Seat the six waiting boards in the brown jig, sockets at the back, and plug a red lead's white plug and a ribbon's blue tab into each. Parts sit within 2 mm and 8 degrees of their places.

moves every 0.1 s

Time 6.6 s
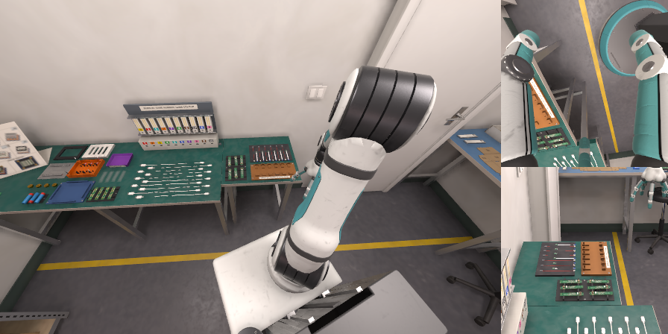C550 R572672367500600500408500460158t500410647i585472647m553573647r447573647l415472647e543534305

R500499499
Ri502499499l498499499
Ri510497495l490497495
R500500500i519494489l481494489
Ri518494489l482494489
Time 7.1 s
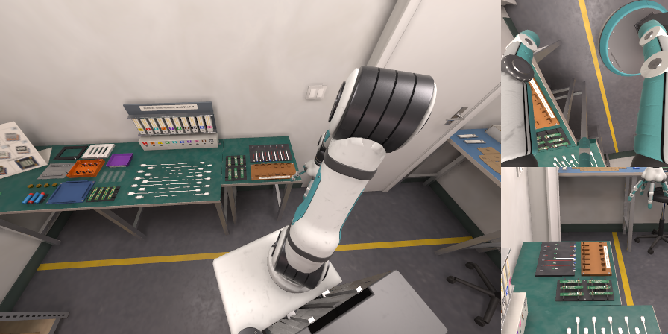C550 R572672367500600500408500460158t500410647i598468640m553573647r447573647l402468640e543534305

Ri516495489l484495489
Ri511496491l489496491
Ri507498494l493498494
hold
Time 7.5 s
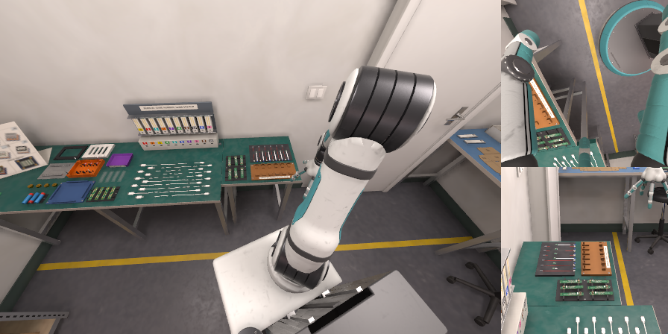C550 R572672367500600500408500460158t500410647i611464630m553573647r447573647l389464630e543534305

hold
R500499499t500504500m498497500r502497500
Rt500507500m496494500r504494500
R500499499t500510500m494492500r506492500
Rt500510500m494492500r506492500
Rt500508500m494492500r506492500
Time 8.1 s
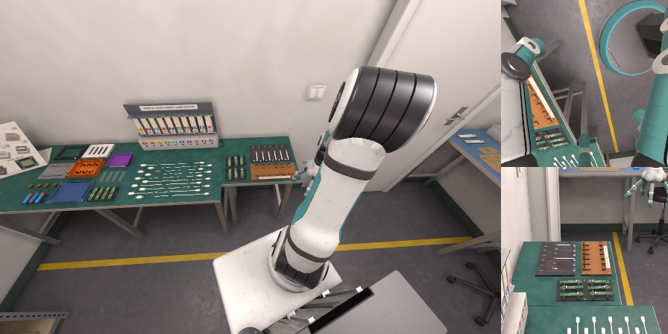C550 R572672367500600500408500460142t500421647i612464629m546564647r454564647l388464629e543534304

Rt500506500m494492500r506492500
Rt500505500m494491500r506491500
Rt500506500m494491500r506491500
Rt500507500m494491500r506491500
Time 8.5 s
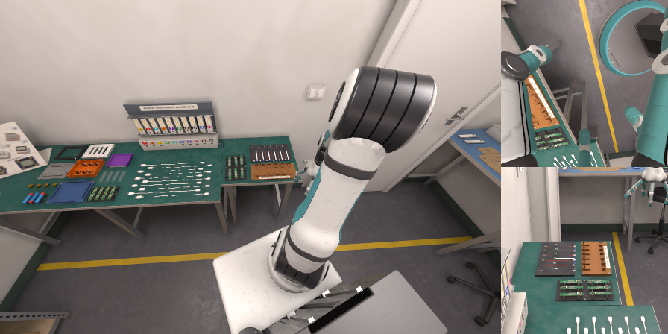C550 R572672367500600500408500460122t500428647i612464629m540555647r460555647l388464629e543534304

R500499499t500507500m493491500r507491500
Rt500508500m493491500r507491500
Rt500508500m493491500r507491500
Rt500508500m493491500r507491500
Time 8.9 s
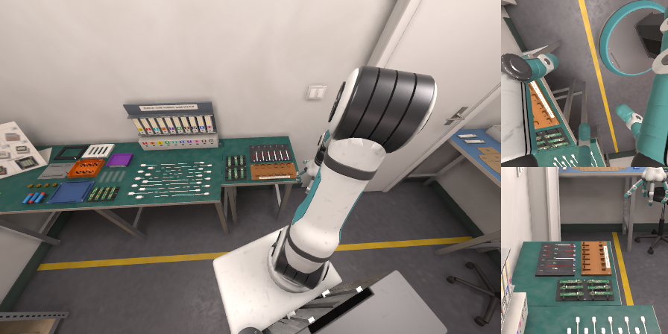C550 R572671367500600500408500460098t500438647i612464629m532544647r468544647l388464629e543534304

Rt500508500m493491500r507491500
Rt500509500m493491500r507491500
Rt500510500m493490500r507490500
Rt500510500m493490500r507490500
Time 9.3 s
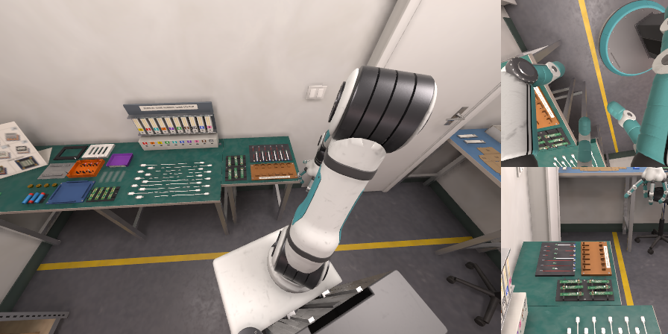C550 R572671367500600500408500460073t500448647i612464629m524533647r476533647l388464629e543534304

Rt500510499m493490499r507490499 B502496497
Rt500511499m493490499r507490499 B506488492
Rt500511500m497495500r503495500 B512478487
Rt500511500m497496500r503496500 B517469482
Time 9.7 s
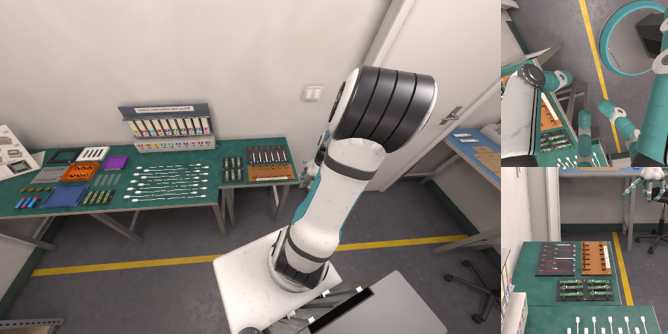C550 R573671368500600500408500460043t500464646i612464629m515521647r485521647l388464629e544534306

Rt500511500m498497500r502497500 B520462476
Rt500511500m498497500r502497500 B523455472
Rt500502499i499500501m498497499r502497499l501500501 B526450468
R501499500t500501500i501500500m499499500r501499500l499500500 B527446466
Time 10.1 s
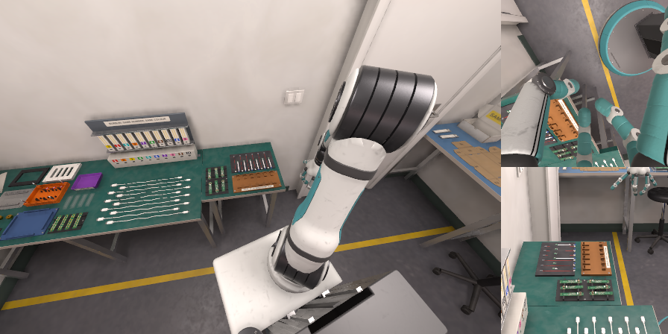C550 R573671367500600500408500460031t500475647i612464629m514518647r486518647l388464629e546534307

Rt500502500 B528443464
Rt500503499i499500501m499499499r501499499l501500501 B530441463
Rt500501500i499500500m500501500r500501500l501500500 B530441463
Rm500499500r500499500 B529443465
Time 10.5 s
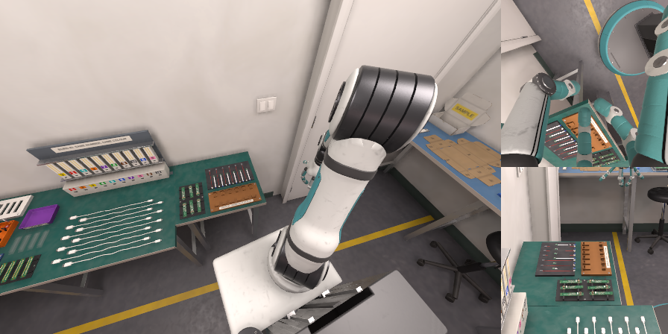C550 R572671367500600500408500460028t500477646i611464631m512517646r488517646l389464631e543534304

Rt500502499i499500500m499498499r501498499l501500500 B527447467
Rt500503499i499500500l501500500 B524452469
Rt500500501i504499496m500501500r500501500l496499496 B521457473
Rt500499501m500501501r500501501 B519464477
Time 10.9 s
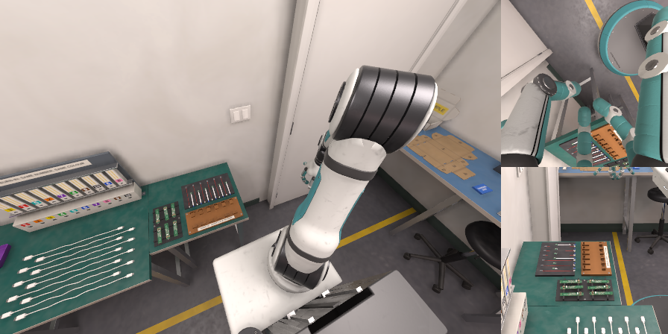C550 R572672367500600500408500460025t500478646i606465635m512516645r488516645l394465635e543534303

Rt500501500i504499496m499499500r501499500l496499496 B515473482
Rt500501500i503499498m501501501r499501501l497499498 B510482488
B505490494
Ri504499497l496499497
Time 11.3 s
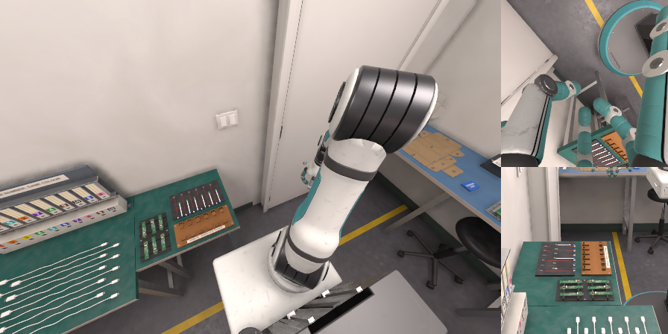C550 R572672366500600500408500460027t500478646i609465633m512517646r488517646l391465633e542534303

Ri504499496l496499496
Ri503499497l497499497
Ri503499497l497499497
hold
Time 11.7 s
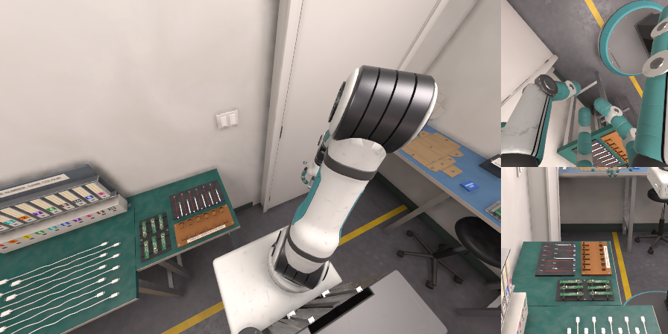C550 R572671367500600500408500460028t500478646i610464632m513518647r487518647l390464632e543534304

hold
hold
hold
R474499491
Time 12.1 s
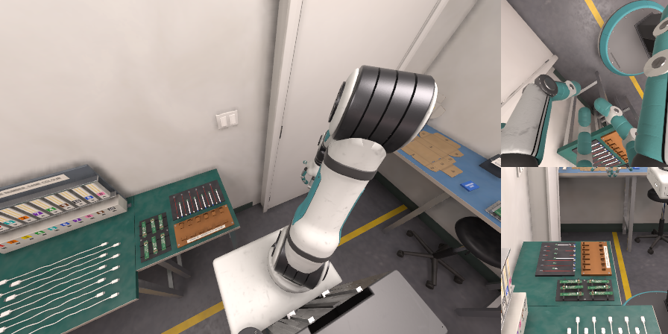C550 R571671367500600500408500460028t500478646i611464631m513518647r487518647l389464631e543534304

R449499483
R438499479
R438500478
R438500478
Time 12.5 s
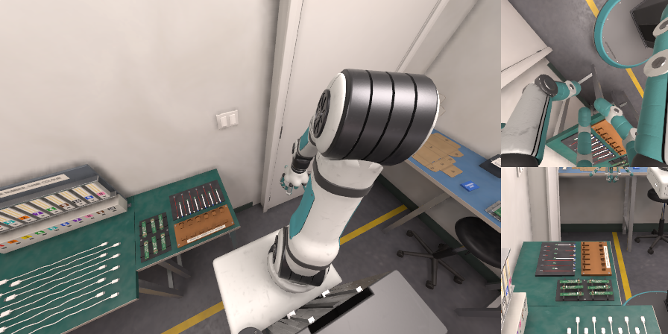C550 R544671358501600500408501460028t500478646i611464631m513518647r487518647l389464631e534531295

R439500479
R439500479
R438499481
R454499487499499501500
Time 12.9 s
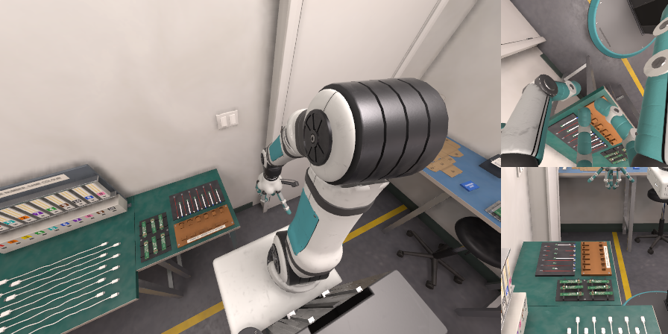C550 R518671350501600500408501460028t500478646i611464631m513518647r487518647l389464631e529530287

R480500494
hold
hold
hold
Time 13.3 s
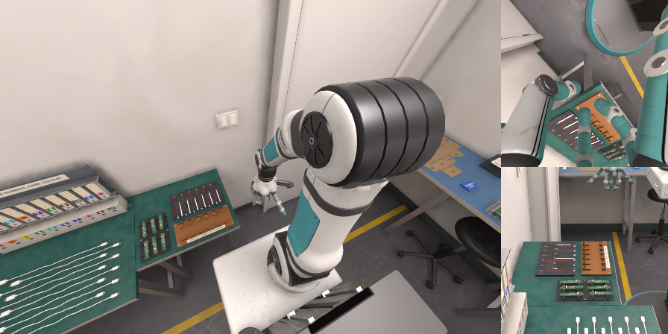C550 R515671349501600499409500459028t500478646i611464631m513518647r487518647l389464631e529530287

R501499500
hold
hold
R479513502
R458526503
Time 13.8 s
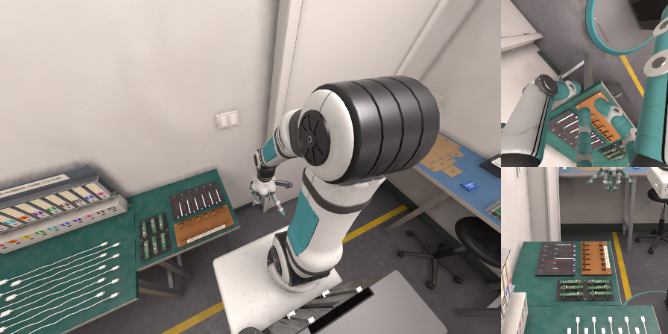C550 R511673350500600499409500459028t500478646i611464631m513518647r487518647l389464631e527530291

R449530502
R448527499501500501500
R446523492
R444519486
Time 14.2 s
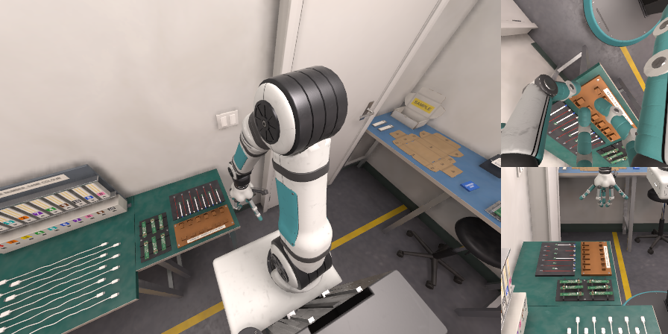C550 R492685349501600500409501459028t500478646i611464631m513518647r487518647l389464631e515535304

R443515481
R443511477
R443508474
R442507473
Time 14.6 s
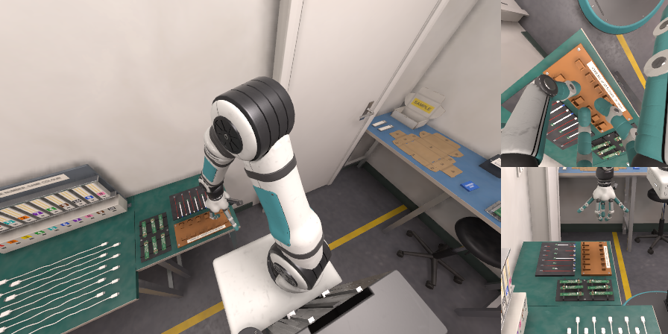C550 R463691339501600500409501459028t500478646i611464631m513518647r487518647l389464631e500540306

R442507473
R443507473
R443507473
R443507473
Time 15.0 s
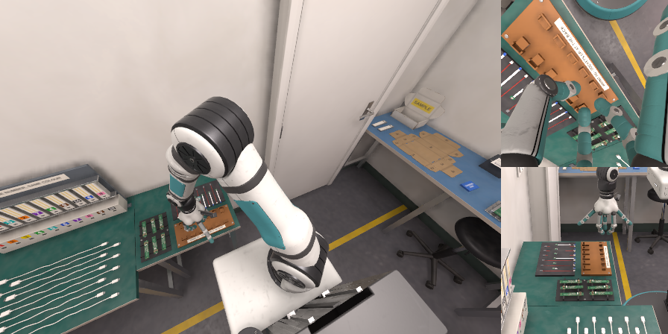C550 R437695328501600500409501459028t500478646i611464631m513518647r487518647l389464631e485546302

R443507473
R443507473
R443507473
R447506475
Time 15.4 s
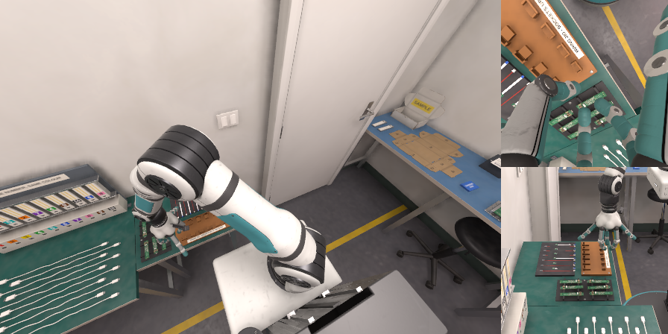C550 R411699316501600500409501459028t500478646i611464631m513518647r487518647l389464631e471556297

R468503485
R491500495
hold
hold
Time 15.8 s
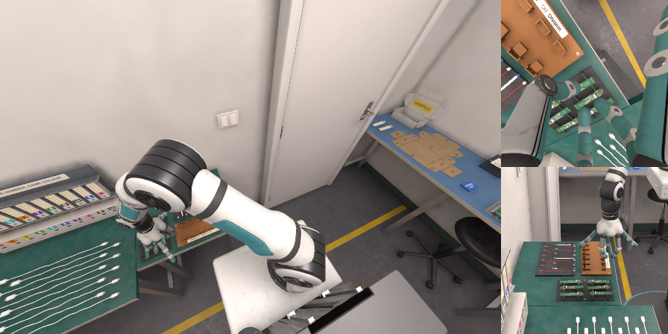C550 R403700312500600500409500459028t500478646i611464631m513518647r487518647l389464631e467559295

hold
hold
R490514506
R478529512500501501500
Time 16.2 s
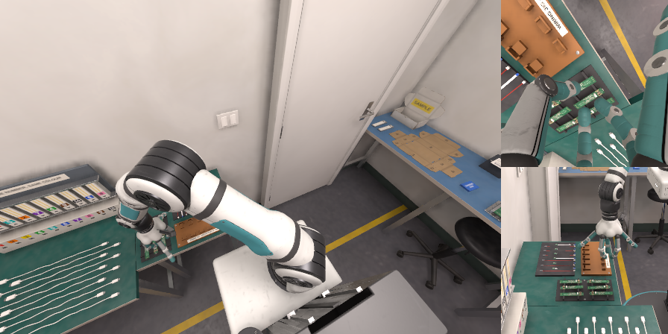C550 R401702313500600500409500459028t500478646i611464631m513518647r487518647l389464631e465562296

R475536513500502500500
R478533512
R487528507500501501500
R496522502
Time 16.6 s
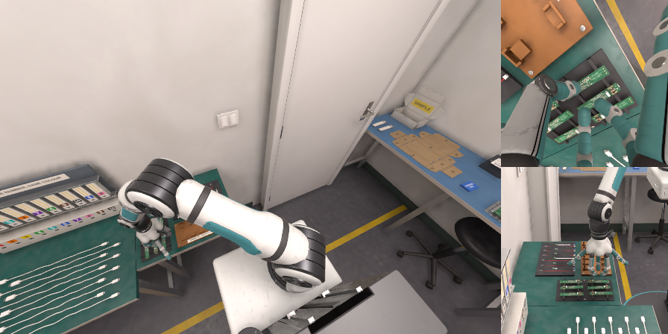C550 R392717318500600500408500461028t500478646i611464631m513518647r487518647l389464631e456577300

R501512500
hold
hold
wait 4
R502498499
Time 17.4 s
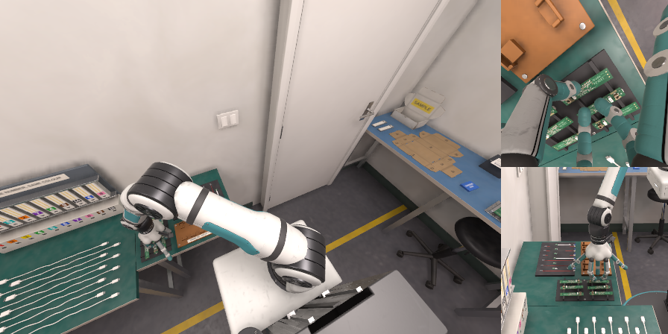C550 R391721318500600500408500462028t500478646i611464631m513518647r487518647l389464631e455580300

hold
R501498500
hold
hold
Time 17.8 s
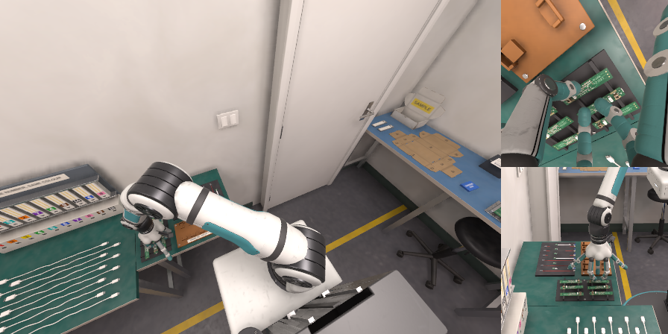C550 R391720318500600500408500462028t500478646i611464631m513518647r487518647l389464631e455579300

R501508499
R501516499
R501515499
R501509500
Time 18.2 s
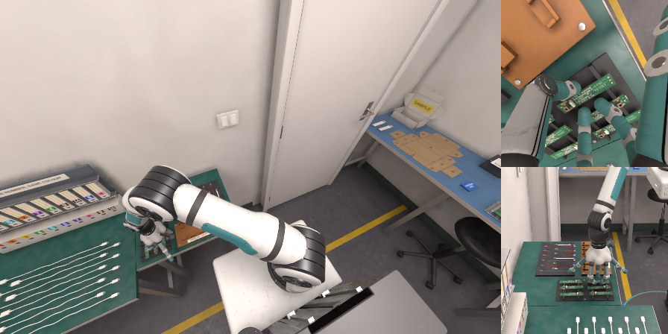C550 R391725318500600500408500462028t500478646i611464631m513518647r487518647l389464631e453583301

hold
R501500500
hold
Rt500503500i501499498m498497500r502497500l499499498
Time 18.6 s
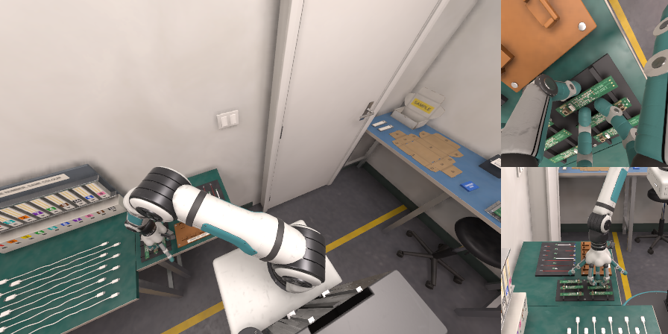C550 R391727318500600500408500462027t500478646i611464631m513518647r488517647l389464631e453584301

Rt500505500m497496500r502496500
Rm497495500r503496500
Rt500505500i503499497m497495500r503495500l497499497
Rt500501499m499499499r500499499
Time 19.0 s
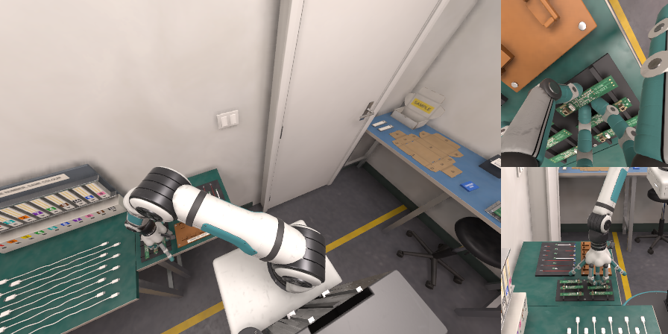C550 R391727318500600500408500462019t500482647i609464633m510514648r490514647l391464633e453584301

Rt500504498i502500498m498497498r501497498l498500498
Ri500501500l500501500
Rt500505498i499500501l501500501
Rm498496498r502497499
Ri501500499l499500499
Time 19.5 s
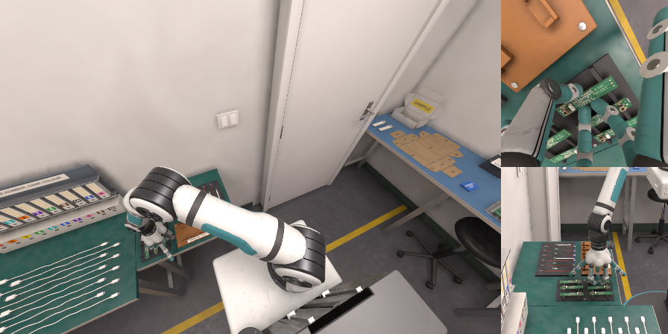C550 R391727318500600500408500462018t500483647i607465635m510514647r490514647l393465635e453584301

hold
R501495499
R501489499i498501502m499496498r501496498l502501502
R504480501i496501503l504501503
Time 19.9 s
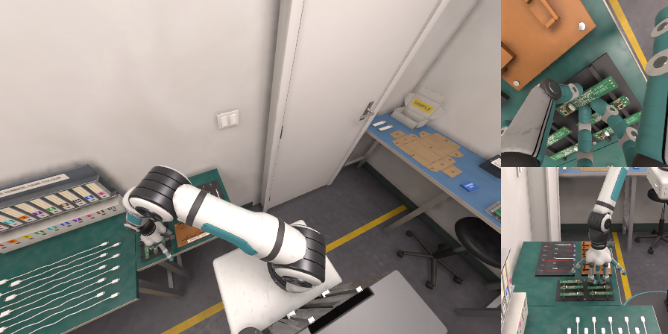C550 R391725318500600500408500462018t500483647i607466635m509514647r491514647l393466635e454583301

R508471504i497500502m499497499l503500502
R520472511500499500500i500499500r500497499l500499500
R537484521i499500500l501500500
R544497525500499500500
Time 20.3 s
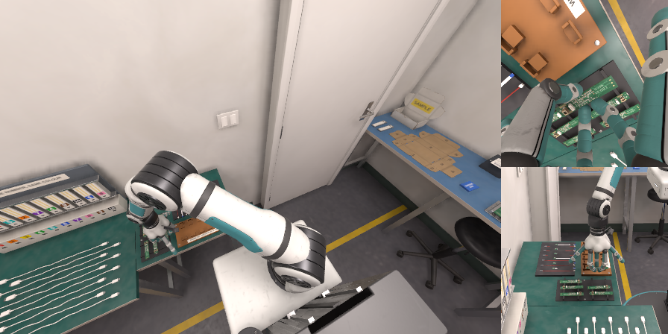C550 R400715324499600500408499461018t500483647i605466636m510514647r490514647l395466636e460572303

R541505523i500501500l500501500
R529511516501499499500i499501501l501501501
R514518507
R504517501m500496499
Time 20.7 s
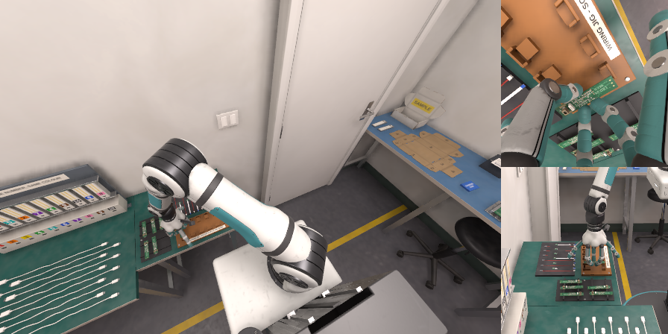C550 R412721331500600500409500459018t500483647i603467638m510514647r490514647l397467638e462572308

hold
hold
hold
hold
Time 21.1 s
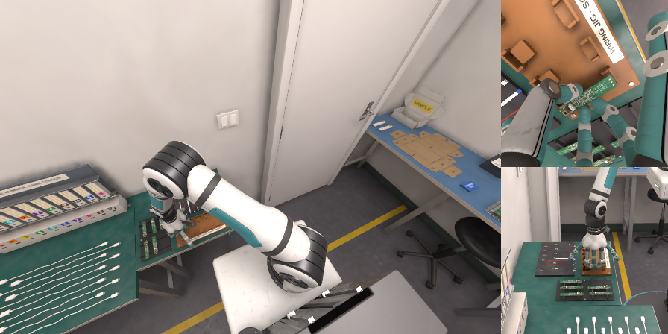C550 R412723331500600500409500459018t500483647i602467638m510513647r490514647l398467638e462573309

R501502499503501493500
R500504499505501487500
R499504500504501491500
R501502500
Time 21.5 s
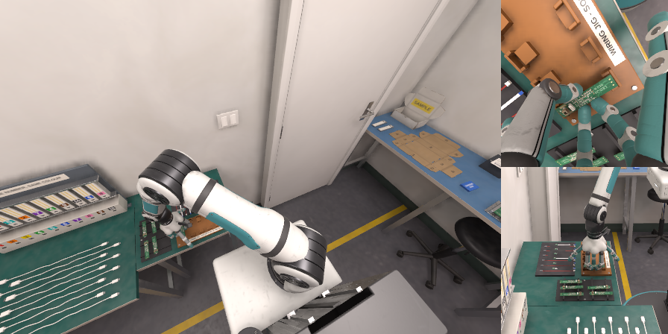C550 R413724331512599505409513461018t500483647i602467638m510513647r490514647l398467638e459577307

R501500499
R500500499500500501500
R501501499497500507500
R503501500494500512500
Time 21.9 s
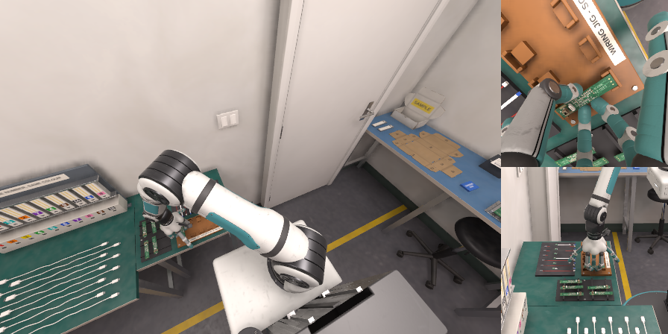C550 R412725331508600503408509461018t500482647i602467638m510513647r490514647l398467638e459577308

R503500501496500509500
R502500501499500504500
hold
R501499499
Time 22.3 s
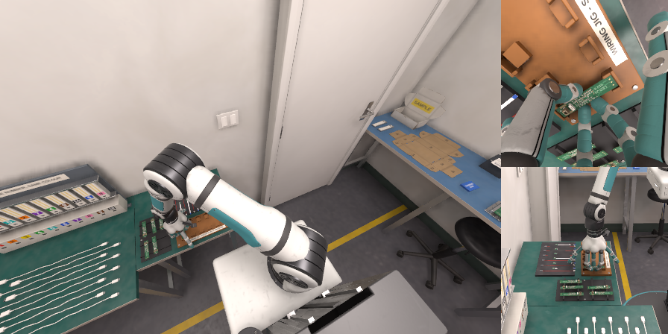C550 R412726331500600500408500461018t500482647i602467638m510513647r490514647l398467638e461575310

hold
hold
Rt500504498m499497498r500498499
Rt500501500m500499500r500499500
Rt500499500m500501500r500501500
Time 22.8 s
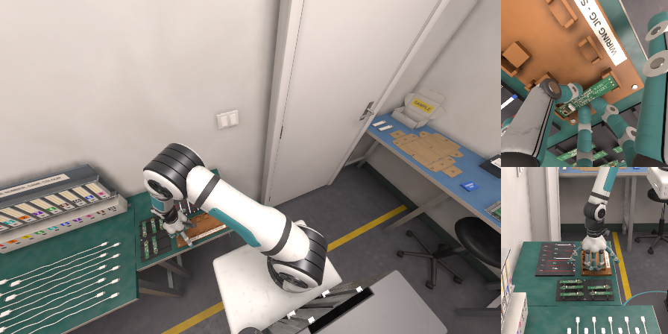C550 R412726331500600500408500461019t500482647i602467638m510513647r490514647l398467638e461575310

Rm501501500
Rt500499500r499501500
Rm501501500
Rt500497500m502502500r498502500
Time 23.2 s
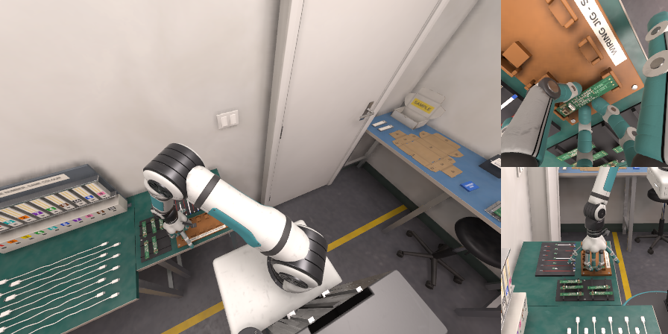C550 R412726331500600500408500461021t500481647i602467638m511515647r490515647l398467638e461575310

Rt500496500m503503500r497503500
Rt500498500i504499497m502503500l496499497
Ri507497494l493497494
Rt500500499i508497493m500501499l492497493
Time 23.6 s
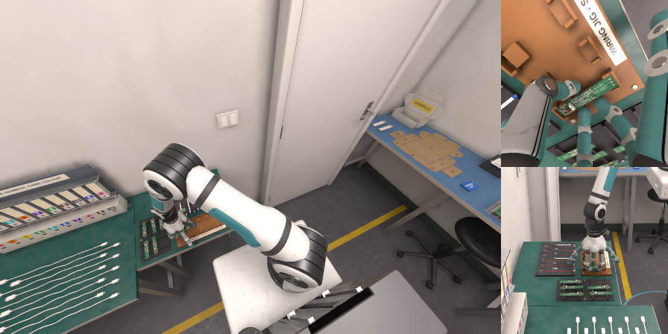C550 R412726331500600500408500461028t500478647i605466636m513518647r487518647l395466636e461575310

Rt500500499i507498494l493498494
Ri505499496l495499496
Ri503499498l497499498
hold
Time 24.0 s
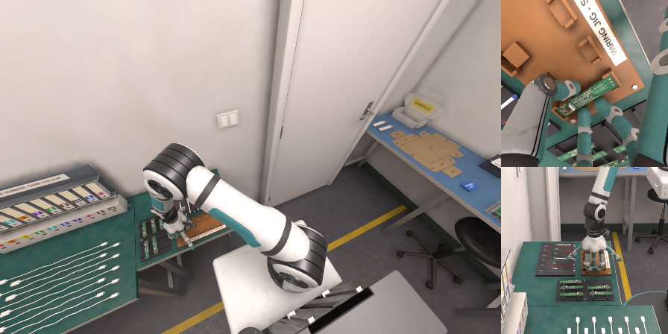C550 R412726331500600500408500461028t500478646i613464629m513518646r487518647l387464629e461575310

R501497500
R501489500
R499481500
R488476505500499500500
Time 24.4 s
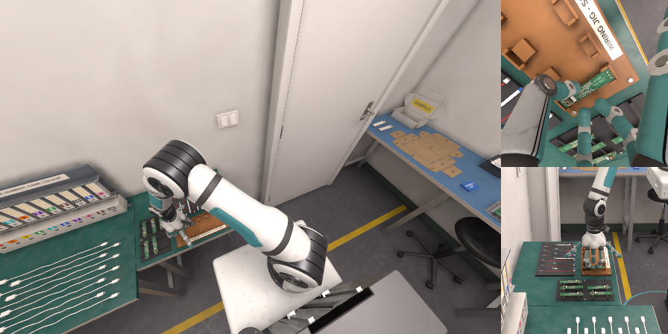C550 R411720331500600500408500461029t500478646i613463629m513518646r487518647l387463629e462572309

R475476511
R462485518500498500500
R453495521
R450500523500498500500
